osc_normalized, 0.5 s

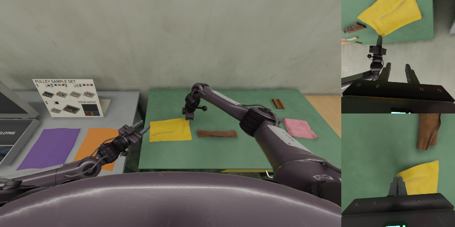R 551 -117 947, 5 2 -100, -100 2 -5, 2. L 414 140 1103, 78 -54 -31, 57 82 0, 40. Base. Head 0 56. Camera 128 3 1642, 55 0 -83, 0 -100 0

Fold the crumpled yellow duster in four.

[-0.071, 0.088, 0.316, 0.155, -0.268, -0.143, 1.00, -0.001, -0.003, 0.001, 0.000, 0.000, 0.000, 0.28, 0.000, 0.000, 0.000, 0.000, 0.000]
